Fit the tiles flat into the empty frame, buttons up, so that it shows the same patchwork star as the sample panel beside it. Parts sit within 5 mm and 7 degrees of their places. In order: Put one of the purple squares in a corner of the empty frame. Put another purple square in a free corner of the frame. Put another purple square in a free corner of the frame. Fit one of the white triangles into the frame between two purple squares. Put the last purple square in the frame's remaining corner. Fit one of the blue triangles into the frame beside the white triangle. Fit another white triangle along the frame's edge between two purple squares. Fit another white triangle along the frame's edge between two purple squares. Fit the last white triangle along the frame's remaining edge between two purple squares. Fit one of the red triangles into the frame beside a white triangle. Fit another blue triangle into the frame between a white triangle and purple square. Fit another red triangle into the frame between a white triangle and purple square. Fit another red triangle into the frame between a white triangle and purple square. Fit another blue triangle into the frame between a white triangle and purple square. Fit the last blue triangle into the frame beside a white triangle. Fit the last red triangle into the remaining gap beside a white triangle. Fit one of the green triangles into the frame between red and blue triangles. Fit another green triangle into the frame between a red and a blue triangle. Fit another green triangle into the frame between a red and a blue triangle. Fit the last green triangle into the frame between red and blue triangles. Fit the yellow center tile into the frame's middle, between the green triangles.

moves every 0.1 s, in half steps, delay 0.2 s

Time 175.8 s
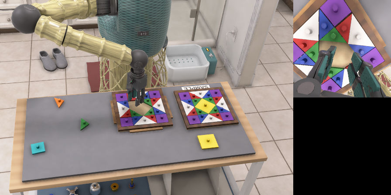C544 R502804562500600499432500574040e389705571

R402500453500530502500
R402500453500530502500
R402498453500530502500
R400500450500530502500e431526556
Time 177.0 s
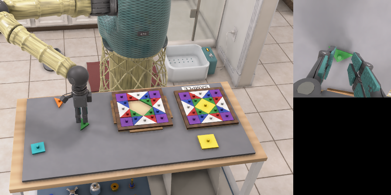C544 R445807534500600500490500599040e350719601

R502498502
hold
hold
R502512498500500500490
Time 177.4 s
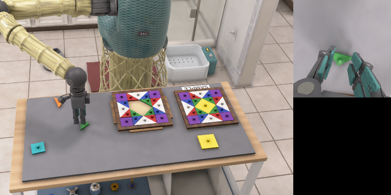C544 R445807534499600500491500600040e349719602

R502526498500500500487
R500532500
R500526500
R500516500
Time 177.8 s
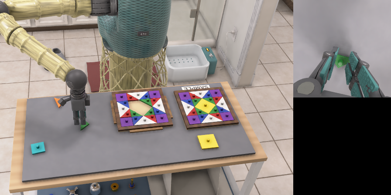C544 R445812534499600500491500600027e350720600

R502508500
R502504500
hold
R500500500500500500473
